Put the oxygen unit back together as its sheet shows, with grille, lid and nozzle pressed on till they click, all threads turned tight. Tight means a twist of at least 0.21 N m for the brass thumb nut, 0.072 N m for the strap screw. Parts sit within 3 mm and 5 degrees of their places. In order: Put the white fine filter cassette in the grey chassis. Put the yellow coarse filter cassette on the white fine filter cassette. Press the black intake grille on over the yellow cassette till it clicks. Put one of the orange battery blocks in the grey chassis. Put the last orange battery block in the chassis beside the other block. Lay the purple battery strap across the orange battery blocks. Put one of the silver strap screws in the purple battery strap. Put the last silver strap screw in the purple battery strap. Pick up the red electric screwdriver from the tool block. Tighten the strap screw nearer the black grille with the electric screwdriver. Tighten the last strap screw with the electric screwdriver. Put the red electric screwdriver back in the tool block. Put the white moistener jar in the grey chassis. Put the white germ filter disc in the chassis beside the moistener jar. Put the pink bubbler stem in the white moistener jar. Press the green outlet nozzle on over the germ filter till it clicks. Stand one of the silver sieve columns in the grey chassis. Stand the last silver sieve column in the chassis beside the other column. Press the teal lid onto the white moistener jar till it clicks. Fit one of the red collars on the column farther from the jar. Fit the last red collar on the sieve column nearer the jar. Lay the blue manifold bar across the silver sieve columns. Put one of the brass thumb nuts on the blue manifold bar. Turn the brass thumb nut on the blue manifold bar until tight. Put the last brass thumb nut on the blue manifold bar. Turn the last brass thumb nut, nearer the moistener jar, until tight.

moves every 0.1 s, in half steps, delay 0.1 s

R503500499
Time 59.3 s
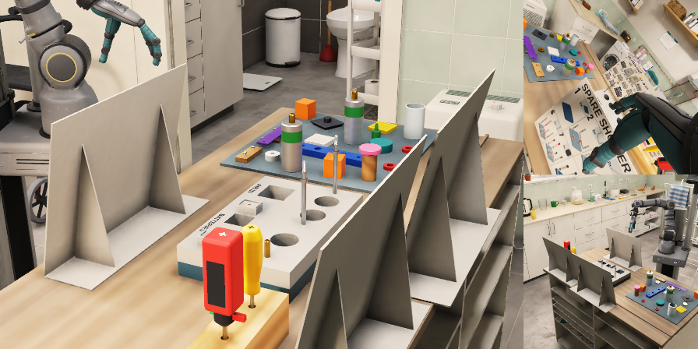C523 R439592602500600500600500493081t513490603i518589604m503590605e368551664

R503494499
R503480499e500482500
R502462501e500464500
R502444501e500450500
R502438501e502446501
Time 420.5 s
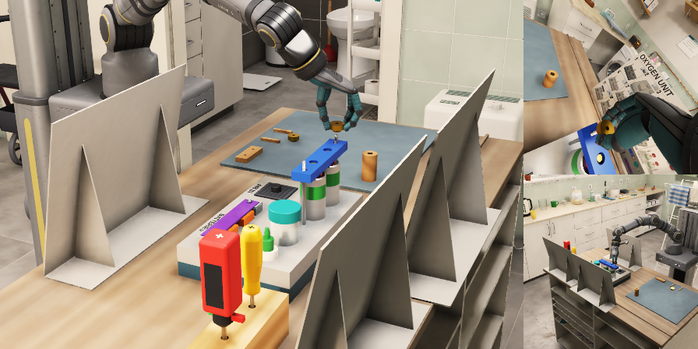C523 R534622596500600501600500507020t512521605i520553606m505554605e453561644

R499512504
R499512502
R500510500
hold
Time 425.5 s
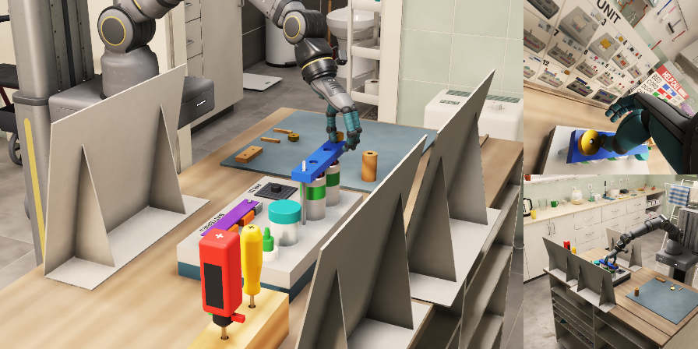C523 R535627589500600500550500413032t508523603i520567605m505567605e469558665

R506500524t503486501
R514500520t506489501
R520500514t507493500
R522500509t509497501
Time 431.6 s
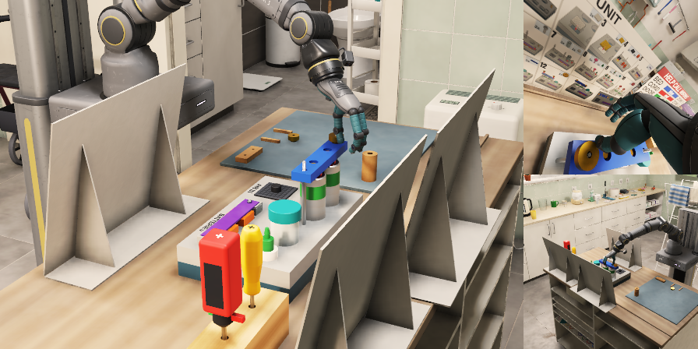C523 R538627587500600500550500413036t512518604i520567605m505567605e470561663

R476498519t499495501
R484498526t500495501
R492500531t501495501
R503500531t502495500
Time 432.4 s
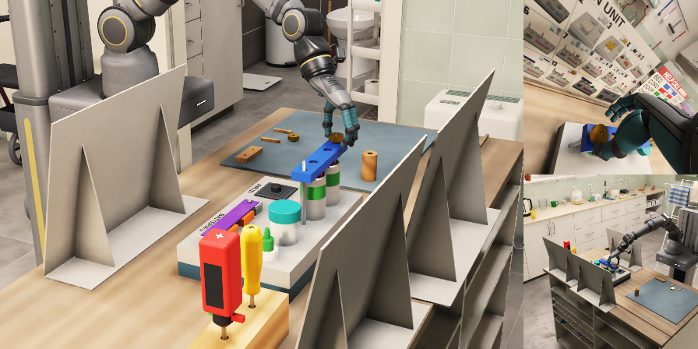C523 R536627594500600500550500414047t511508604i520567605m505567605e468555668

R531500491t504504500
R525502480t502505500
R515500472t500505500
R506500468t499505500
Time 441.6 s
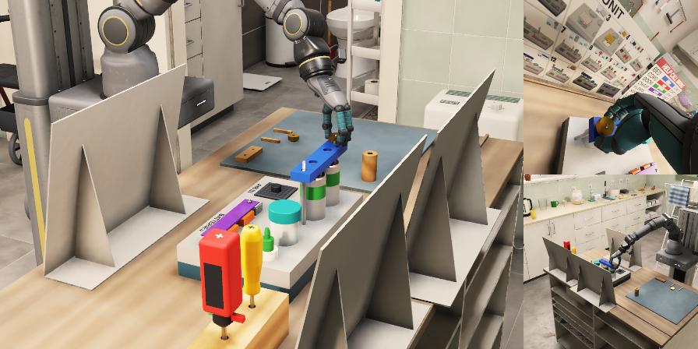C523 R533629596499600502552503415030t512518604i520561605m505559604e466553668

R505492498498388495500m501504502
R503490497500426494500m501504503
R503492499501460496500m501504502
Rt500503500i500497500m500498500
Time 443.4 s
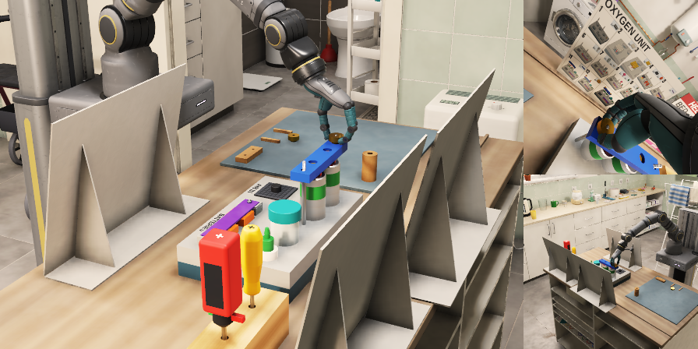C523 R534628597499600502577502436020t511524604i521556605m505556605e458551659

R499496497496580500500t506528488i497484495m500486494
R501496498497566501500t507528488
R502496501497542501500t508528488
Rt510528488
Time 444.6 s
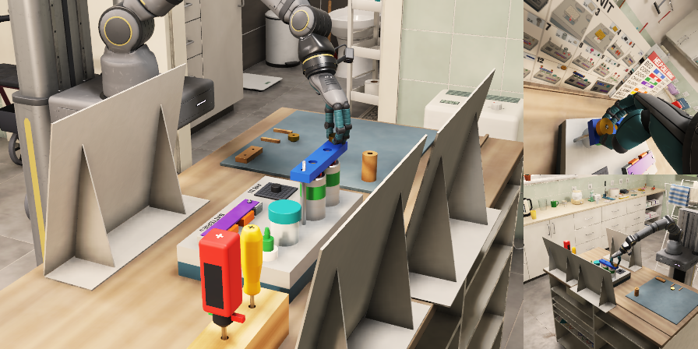C523 R534628597500600500531500405018t508524604i522555605m506555604e472557675

Rt499500500i499500500m500499500
Rt500499500i499501500m500501500
Rt500499500i500502500m500501500
Rt501499500i500502500m500502500
Rt501498500i500503500m500502500
Rt504494500i500504500m500505500
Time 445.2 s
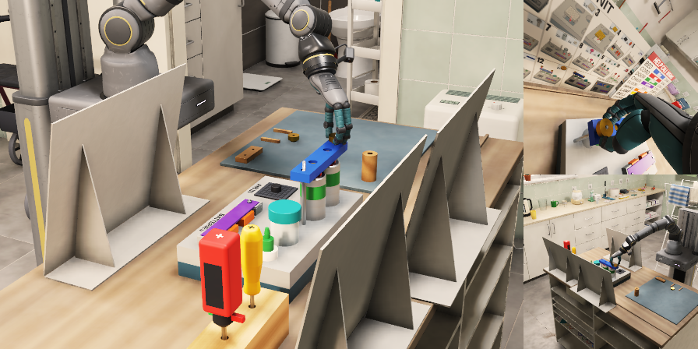C523 R534628597500600500531500405024t506522604i521558606m506558605e472557675

Rt505495501i499503500
Rt505497501m500502500
hold
R499500497500482500500
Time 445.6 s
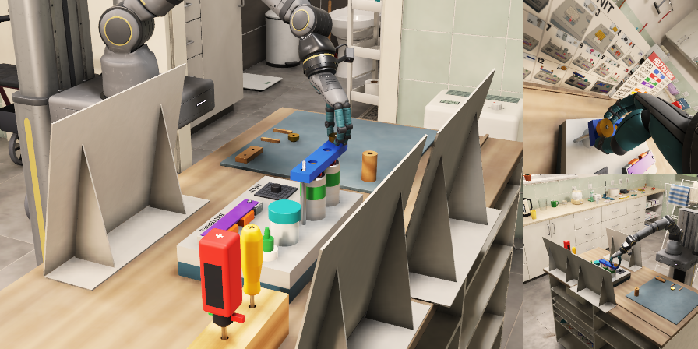C523 R534628597500600500531500405032t512517605i520561606m506562605e472557675

R499500497502452501500t501501500
R497500497502422501500
R498500499500404500500
R500496500498394499500
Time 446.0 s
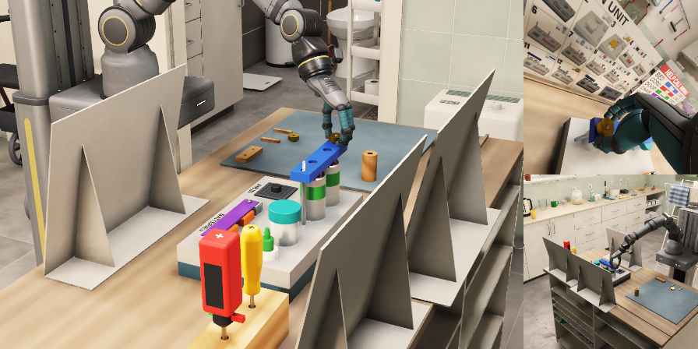C523 R533628596499600501556502417031t513517605i520561606m506561605e468554670

R502496501499390497500
R503494499500404496500
R501492496501428496500m500502501
R501494496501456496500m500502501
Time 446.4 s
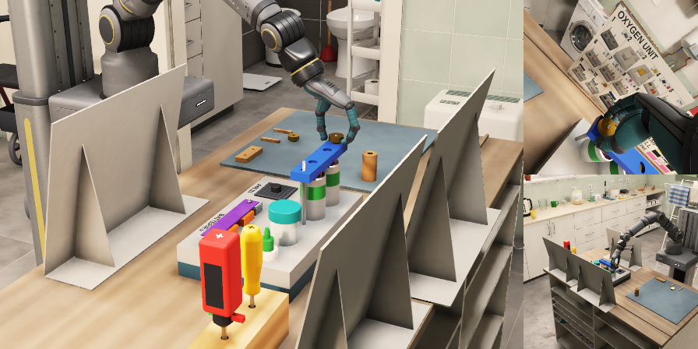C523 R534628597499600500592501460031t513518605i520561606m506561605e455553655

Rm500501501
Rt500506500i500494500m500495500
hold
Ri500494500m500494500
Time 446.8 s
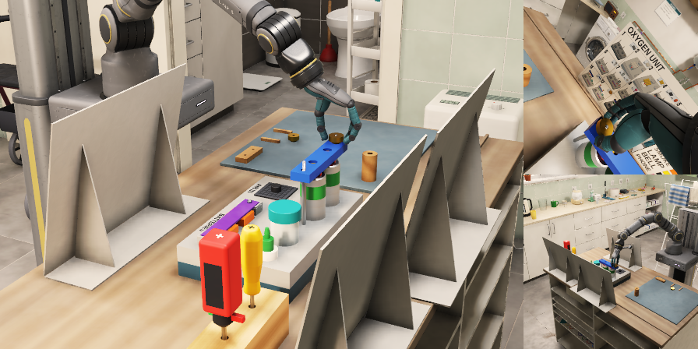C523 R534628596500600500596500473027t513520605i520559606m506559606e452555649

Rt500500499i500499500m500494500
Rt500501499i500497499m500499499
Rt501513496i499492497m500495497
Rt502523493i498487496m499491496
Rt502524492m499490496
R498498499500518500500i498488497
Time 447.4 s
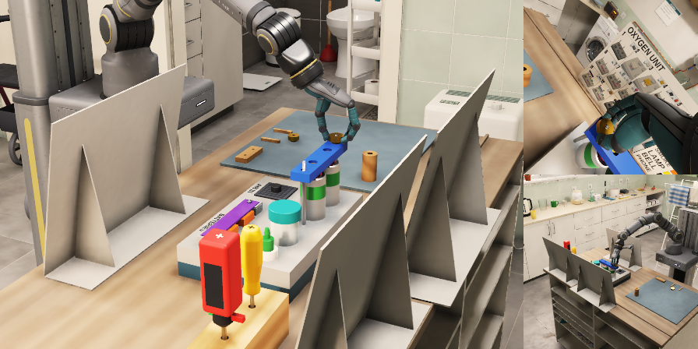C523 R534628596500600501596500473021t513523604i520556605m505555605e452555649

R500500500499548502500
R500500500499578502500i498487496
R500500500500594500500t504523492m500489496
R498498499498598499500t507526490i497485495m500487495
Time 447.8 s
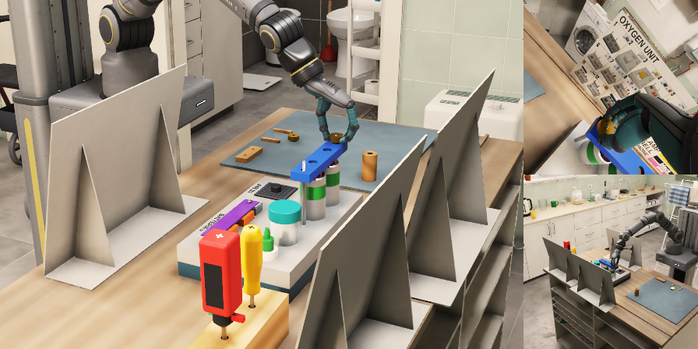C523 R534628597499600501589501454020t509524604i521556605m505556605e455553654

R498498499498596499500t510528488i497484494m500486494
R500496500498586499500t512529488i497483494m499486494
R500496500498574499500
R502494501496556500500t513528488
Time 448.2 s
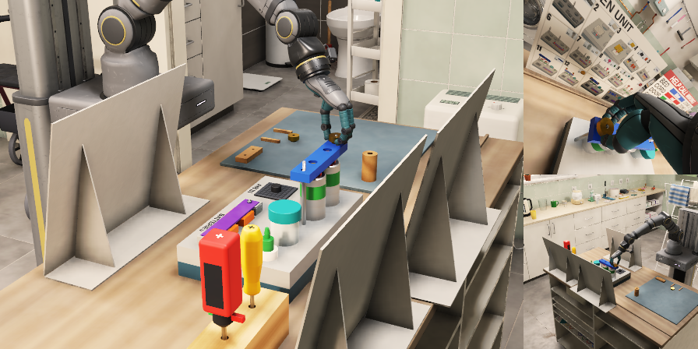C523 R534628596500600502553501415017t506526603i522555605m505555605e466553669

hold
R504496501497516501500t515526488i494483493m501490495
R506496502t515524490i495483494m501493497
Rt516523491m501495498
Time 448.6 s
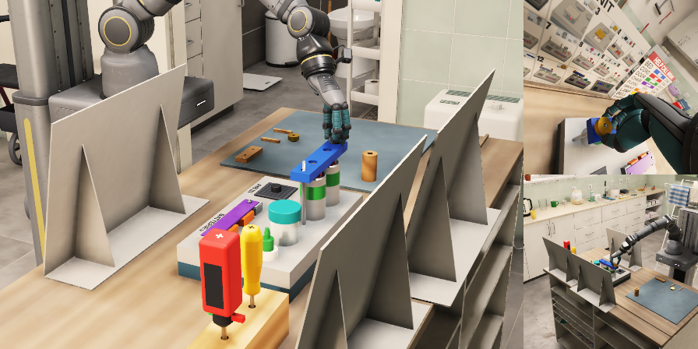C523 R533628596500600500532500405014t506527603i522555605m504550603e471556675

Rt516523491i497484495m500495498
Rt512517494i497488496m500496498
Rt504506499i499496499m500498499
Rt499500500i500500499m500500499
Rt500499500i500501500m500501500
Rt501499500i500502500m500501500
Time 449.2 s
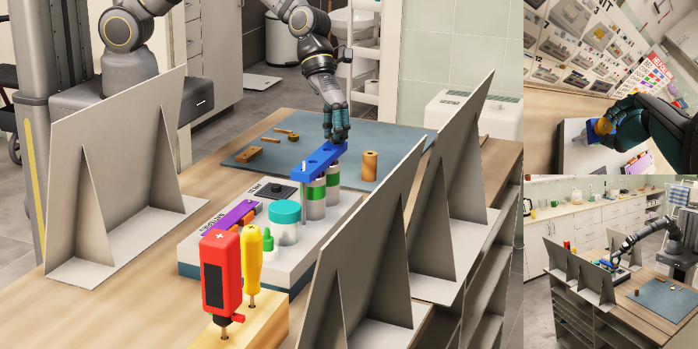C523 R533628596500600500531500405017t506525604i521556605m505552604e471556675

Rt502498500i500502500m500502500
Rt503494500i500505500m500505500
Rt506492500i500505500m500509500
Rt507493501i499503500m500509501
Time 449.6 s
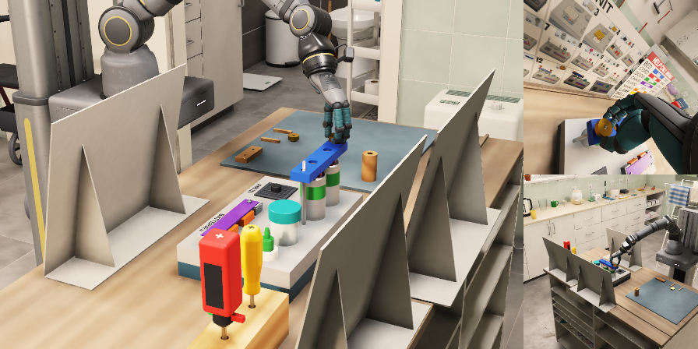C523 R534627596500600500531500405024t506521604i521559605m505556604e472556675

Rt505497501m500505501
R498496499t502498501i499502500m500503501
R497476501t501498500i500503500m500502500
R496454509500496500500
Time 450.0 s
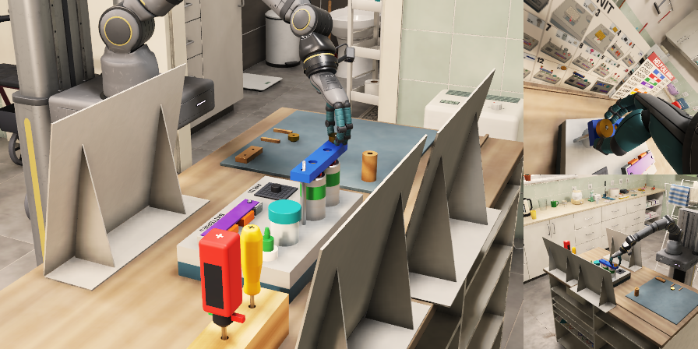C523 R534627597500600500531500405036t512515605i520563605m505564605e472556675

R487444540500484500500
R477446577500472500500
R469460608500462500500
R465476626502460501500
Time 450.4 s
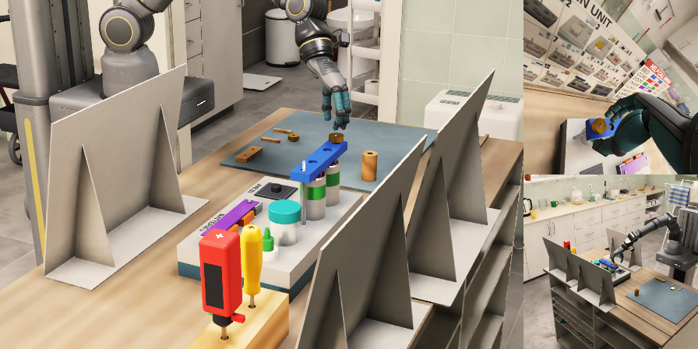C523 R532620602500600500538500407040t513513604i520565605m505565605e467550678

R464492632502462501500
R465504635502466501500
R467514635502472501500
R469520636502476501500
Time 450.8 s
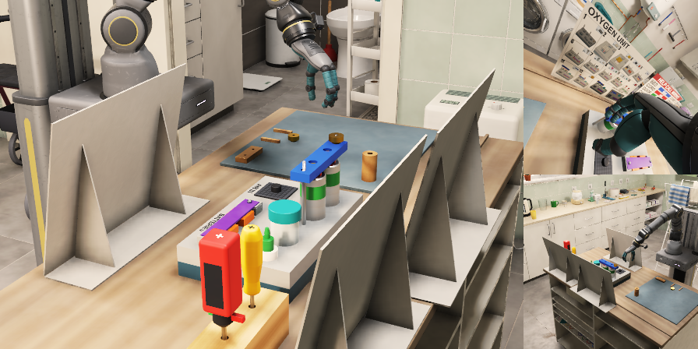C523 R527617622500600500556499417040t513513604i520565605m505565605e453539687

R472528635502480501500
R474534636502484501500
R476540634502488501500
R478544631501490503500
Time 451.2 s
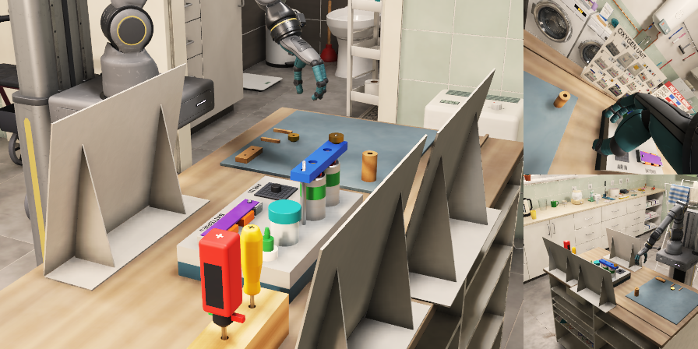C523 R522621644501600500566499425040t513513604i520565605m505565605e442534693

R478550629
R480554625502498501500
R482560624502502501500
R484564620500506500500
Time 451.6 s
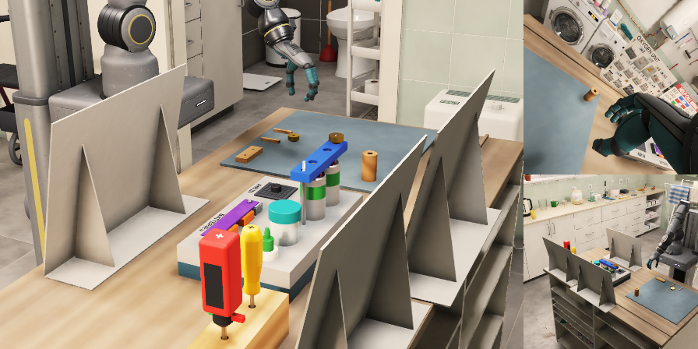C523 R519629666500600500569500428040t513513604i520565605m505565605e439533699

R487570617500510500500
R489576613500512500500
R491584608502516501500
R492590600502518501500
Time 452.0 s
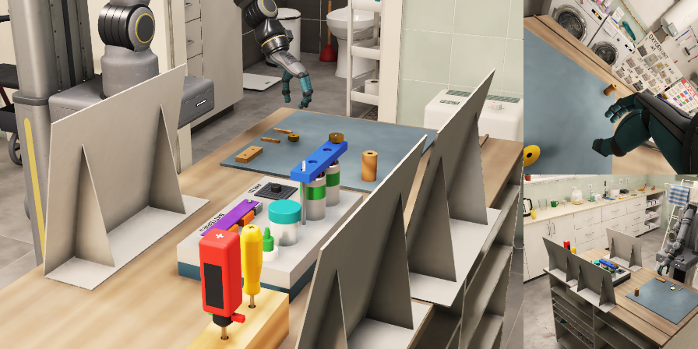C523 R516640686500600500566500425040t513513604i520565605m505565605e442538712

R494590581502516501500
R496582561500514500500
R497566535500510500500
R499548519
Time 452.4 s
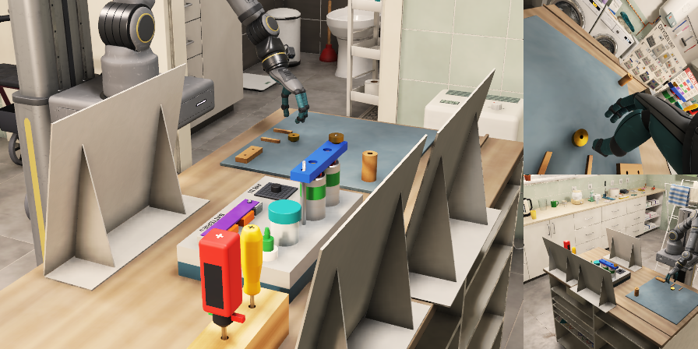C523 R515654700500600500558500419040t513513604i520565605m505565605e447548726

R500532506
R500520500
hold
hold
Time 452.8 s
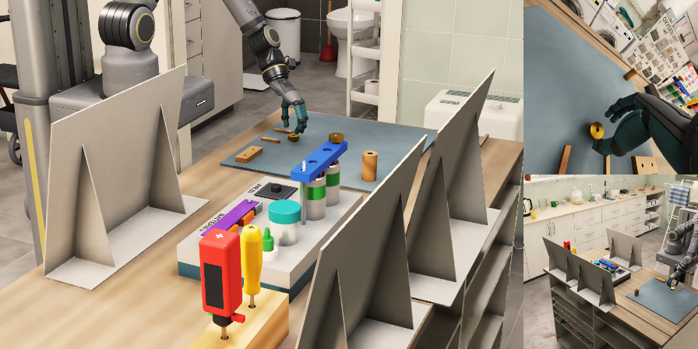C523 R515661703500600500556500417040t513513604i520565605m505565605e450553731

hold
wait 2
R503510499503500499500
R504520500
R503528499
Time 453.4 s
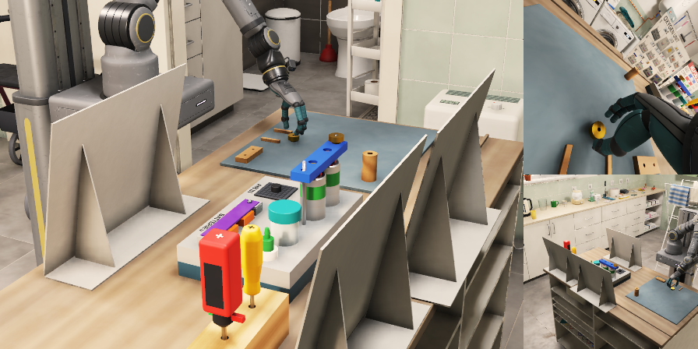C523 R515662703500600500556500417040t513513604i520565605m505565605e450554731

R503528499
R501518498
hold
hold
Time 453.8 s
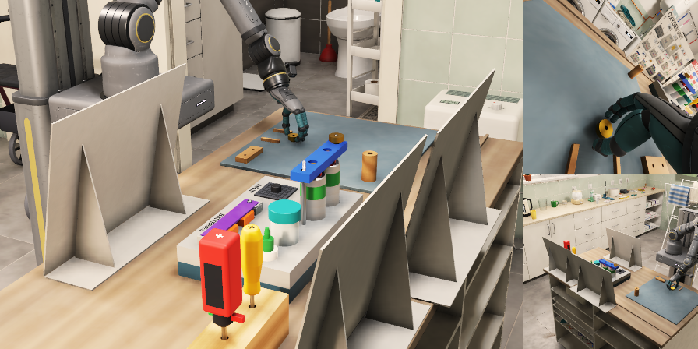C523 R516666703500600501556500417040t513513604i520565605m505565605e452557733

Rt500503500i500497500m500497500
Rt500506500i500495500m500495500
R501500498i500495500
Rt500505500i500495500m500495500
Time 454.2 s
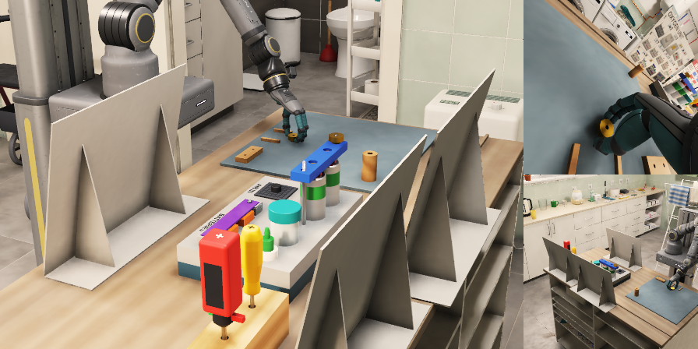C523 R516667703500600501556500417033t513516604i520562605m505562605e452557733

Rt500504500i500495500m500495500
Rt500504500i500495500m500495500
Rt500504500i500495500m500495500
Rt500501500i500499500m501500500
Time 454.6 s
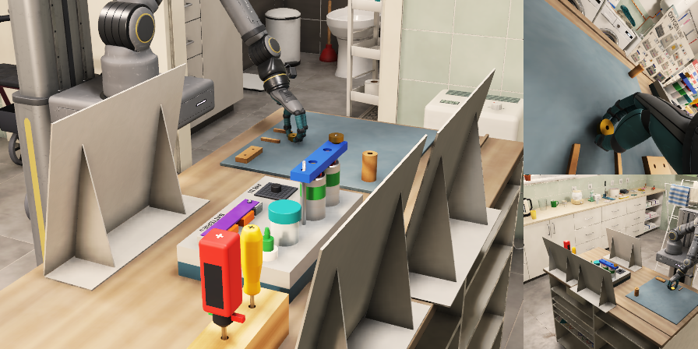C523 R516667703500600501556500417024t513520605i520557606m505557605e452557733

Rt500506499i499497499m500498499
Rt501513497i499494498m500495498
Rt501517495i499492498m499493497
hold
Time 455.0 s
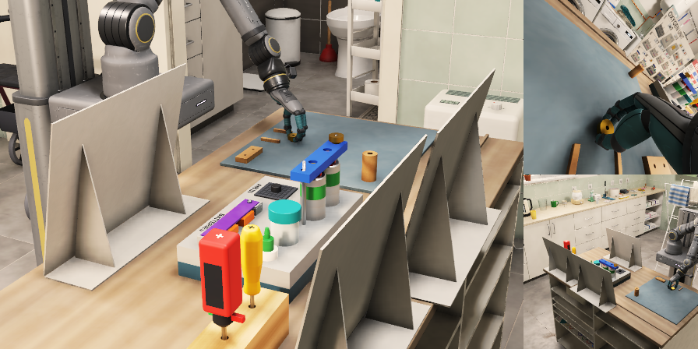C523 R516667703500600501556500417022t513522605i520555605m505556605e452557733

Rt501516495i499491497m500491497
hold
hold
Ri499492498
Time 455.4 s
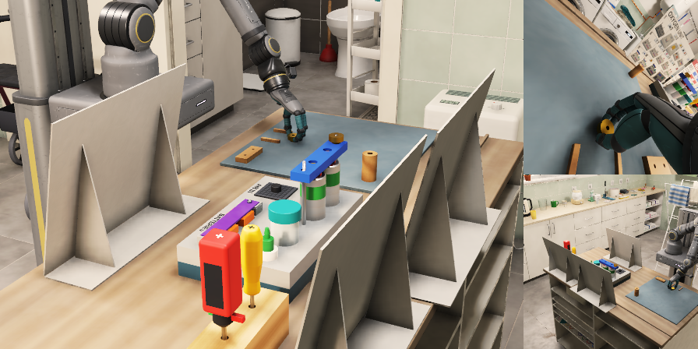C523 R516667703500600501556500417021t513522604i520555605m506556605e452557733

R499496497
R501474498
R504448495500498500500
R514416491500490500500
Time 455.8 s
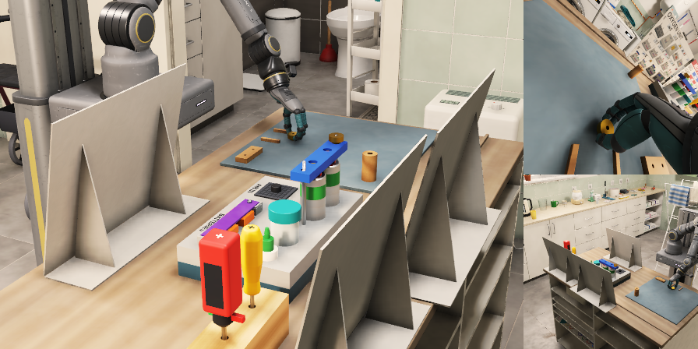C523 R516665703500600501556500417021t513522604i521555605m506556605e452557733

R528394483500482500500
R545382472500472500500
R557382464500466500500
R568386458500458500500
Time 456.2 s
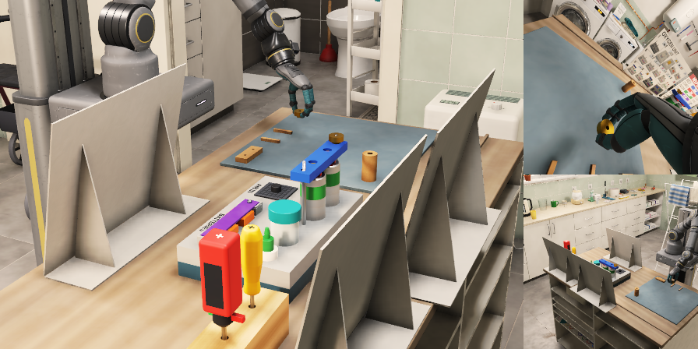C523 R521648701500600501565501424021t513522604i521555605m506556605e447546724

R575392456500454500500
R578398453500452500500t503516496i498492498
R580402449501452498500
R580408449501452498500
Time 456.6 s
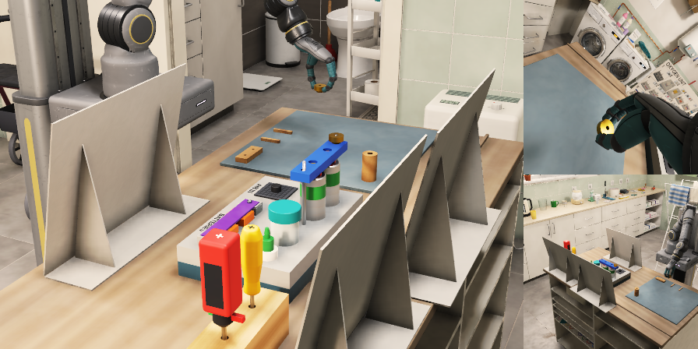C523 R533631694499600501582501443021t513522604i520555605m506556605e446538709

R580412449501450498500
R579416451499452497500
R576422454499452497500
R564434461501460498500
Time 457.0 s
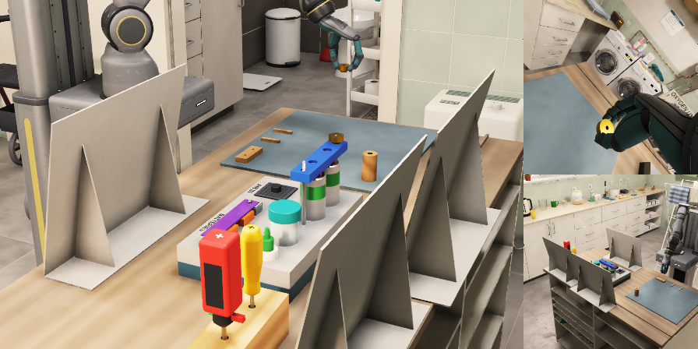C523 R546617686499600501594501466021t514522605i520555605m506556605e449537697

R549450467501468498500
R529470479501480498500t500516495
R515484489
hold
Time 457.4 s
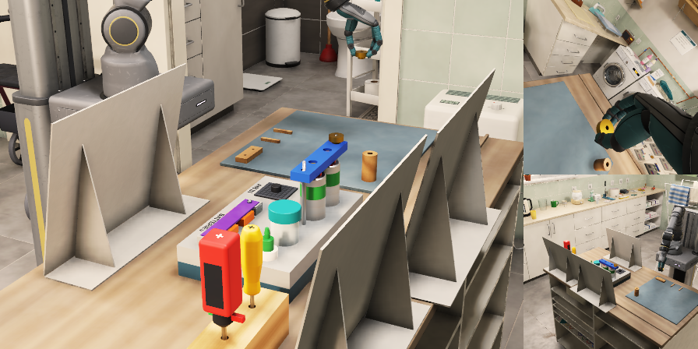C523 R553609682500600501599500483021t514522605i520555605m506556605e453538690

R501498498500498500500
hold
hold
hold
B500497500
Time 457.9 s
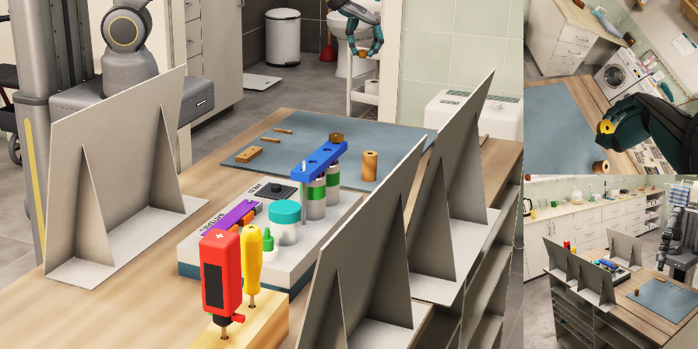C523 R554609682500600501599500484021t513522604i520555605m506556605e453539690

B500490500
B500479500
B500467500
B499457499
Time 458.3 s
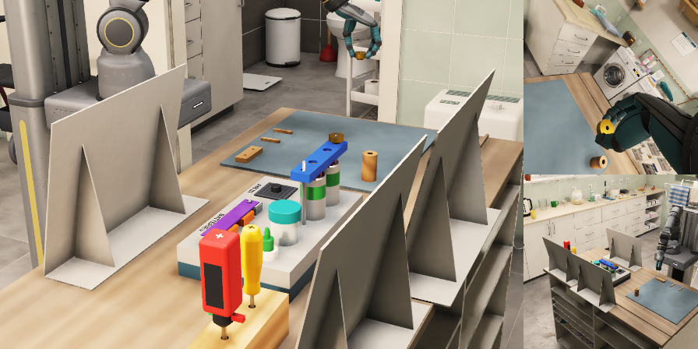C523 R551609676500600501599500484021t513522604i520555605m506556605e451538686

B499449499
B499443500
B499438500
B499435499
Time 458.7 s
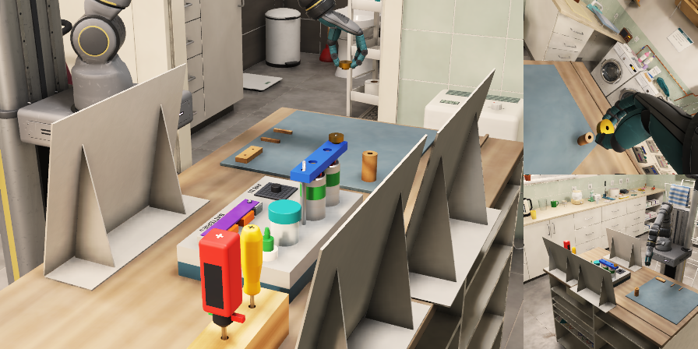C523 R541609655500600501599500484021t513522604i520555605m506556605e442538666

B499434499
B499435499
B499438499
B500444500
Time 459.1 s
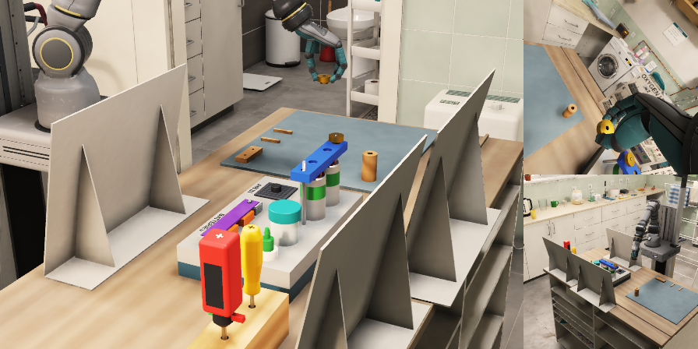C523 R528609629500600501599500484021t513522604i520555605m506556605e429539641

B500451500
B499460500
B499470500
B500481500
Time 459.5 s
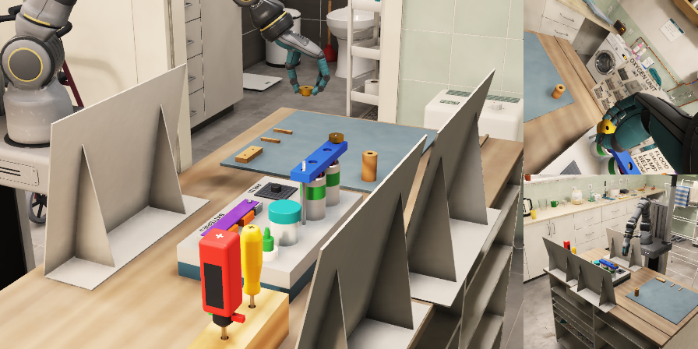C523 R520609611500600501599500484021t513522604i520555605m506556605e420539621

hold
hold
hold
hold
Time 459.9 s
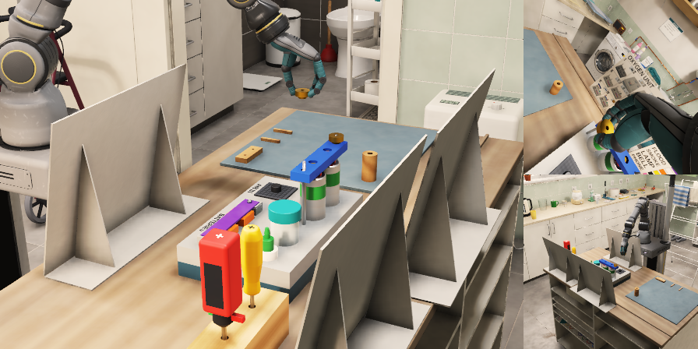C523 R519609608500600501599500484021t513522604i520555605m506556605e418539617

hold
hold
hold
R495494481500494500500
R487492461500486500500
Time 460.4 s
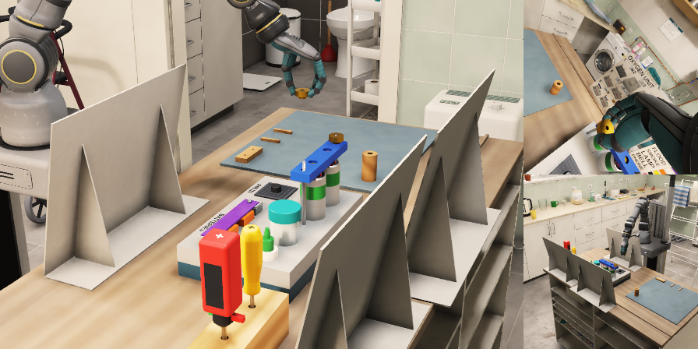C523 R519609608500600501599500484021t513522604i520555605m506556605e418539617

R483502433500474500500
R481516411500464500500
R485526395500458500500
R487526388501454498500
